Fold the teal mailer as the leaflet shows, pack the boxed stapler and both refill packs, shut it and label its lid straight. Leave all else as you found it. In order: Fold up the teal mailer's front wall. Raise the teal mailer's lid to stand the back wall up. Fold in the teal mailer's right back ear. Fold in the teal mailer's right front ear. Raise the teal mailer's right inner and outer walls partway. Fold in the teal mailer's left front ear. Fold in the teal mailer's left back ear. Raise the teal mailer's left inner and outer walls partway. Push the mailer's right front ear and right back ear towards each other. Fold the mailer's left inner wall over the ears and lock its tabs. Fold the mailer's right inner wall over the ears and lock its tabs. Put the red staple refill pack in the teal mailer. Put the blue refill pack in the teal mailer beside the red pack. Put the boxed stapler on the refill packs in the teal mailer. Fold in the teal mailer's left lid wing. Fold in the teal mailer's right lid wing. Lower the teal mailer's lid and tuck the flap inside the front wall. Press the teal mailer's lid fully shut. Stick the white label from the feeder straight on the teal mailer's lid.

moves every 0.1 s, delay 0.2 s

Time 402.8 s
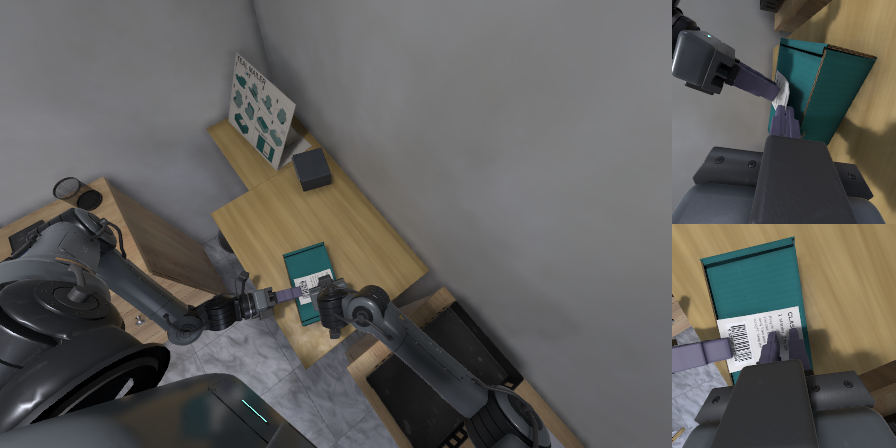C568 R488703284487591540595500532017e564634213 L470701278589534529467594489000e376619289 E535568

hold
hold
L500498500500500500510
L500497500500500500514
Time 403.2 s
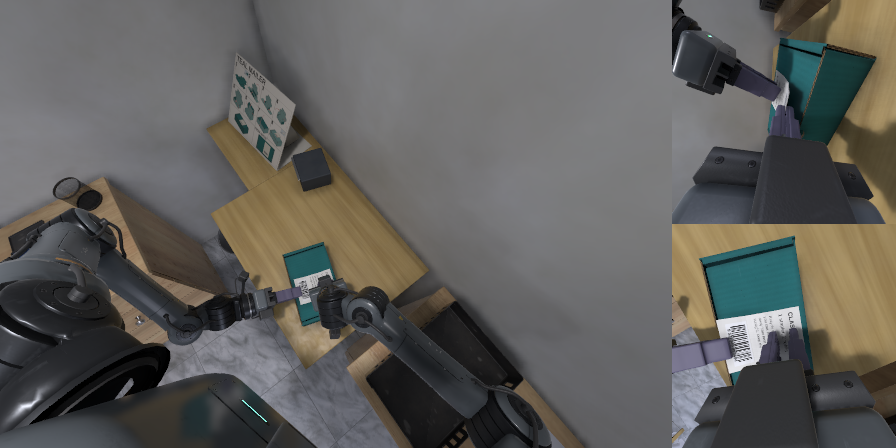C568 R488703284487591540595500532017e564634213 L470701278589534529467594489000e376619289 E535568

L500497500
hold
L499498500
L498498499
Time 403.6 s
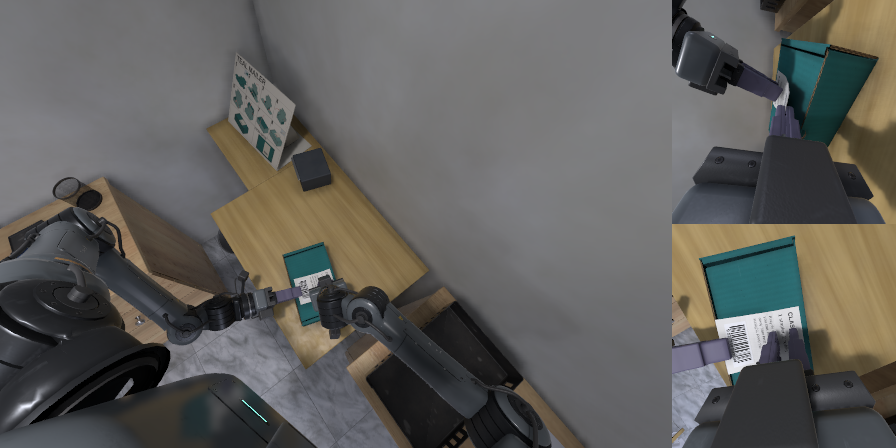C568 R488703284487591540595500532016e564634213 L471700278589534529467594489000e376618290 E535568

L490499497
L482498494
L476497491
L477495492500500500506
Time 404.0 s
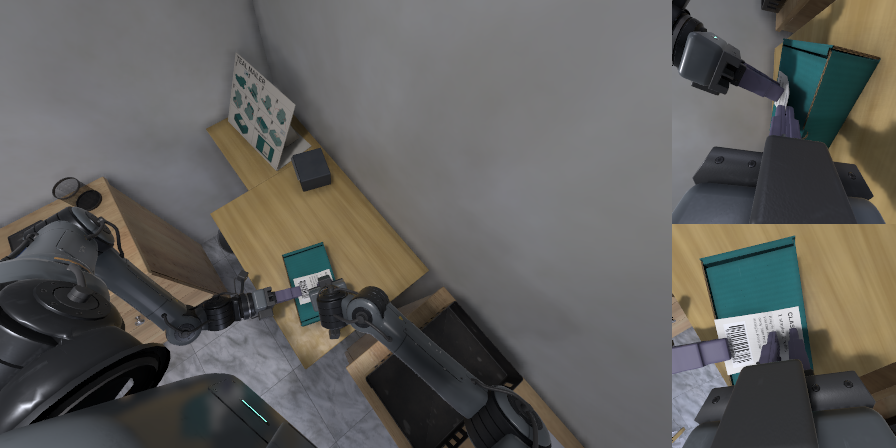C568 R488703284486591540595500532017e564634213 L470700278589534529467594489000e375618290 E535568

R501505499500500500500 L472489491
L467483489
L477487492
hold
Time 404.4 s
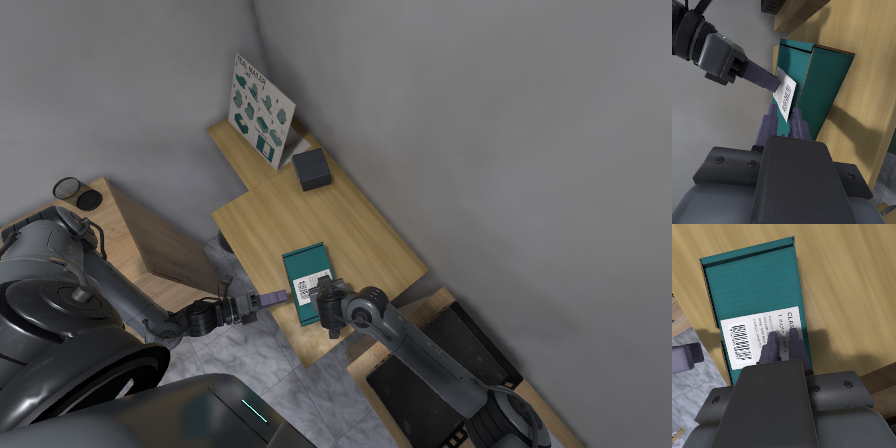C568 R488703284487591540595500532017e564634213 L458697274589535529467594489020e370613288 E535568

hold
hold
R489493495500500500504
R477484491500500500507e486505502
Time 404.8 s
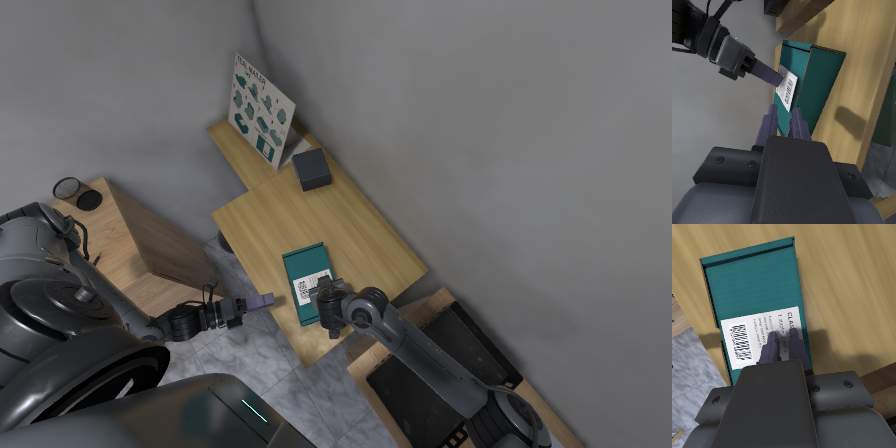C568 R488703284487591540595500532017e565634213 L453693272589534529467594489020e367609288 E535568

R468487489e480505505
R468499489
R480509493
R493514497
